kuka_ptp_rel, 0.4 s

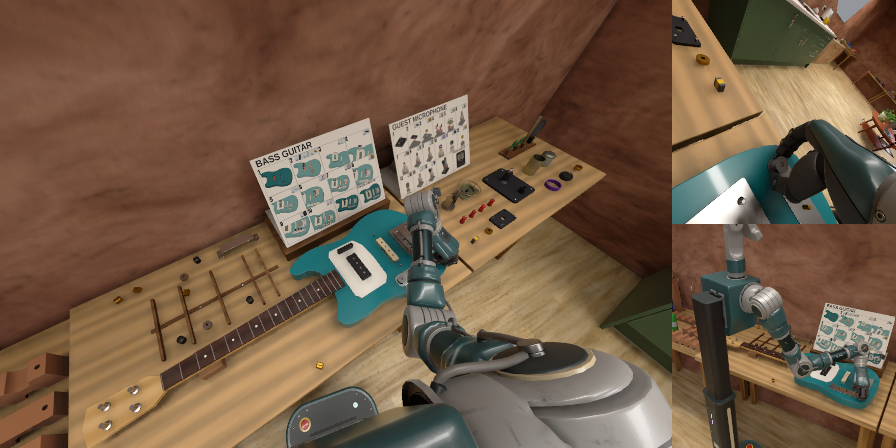R joints 19 10 23 75 -34 -110 105, 409 -450 71, 0 1 -100, -76 -66 0, 29, tips 17 25 124, 24 66 124, 6 72 127, -9 40 59, -21 40 53. Torso joints 856. Base. Head -17 53. Camera 124 -27 769, 58 -18 -80, -30 -95 0

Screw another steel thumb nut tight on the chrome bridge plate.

PTP_REL {A1 -5.55, A2 2.06, A3 -4.21, A4 7.86, A5 3.96, A6 2.86, A7 -9.12}
GRIP(30.2)
SET_thumb({thumb_x -0.5, thumb_y 1.0, thumb_z 0.0})
SET_index({index_x -0.5, index_y -0.9, index_z 0.2})
SET_middle({middle_x 0.3, middle_y -1.1, middle_z -0.8})
SET_ring({ring_x 0.1, ring_y 0.3, ring_z 1.5})
SET_little({little_x 0.0, little_y 0.2, little_z 1.5})
SET_base({forward -0.3, left 0.2, turn_left -0.03})
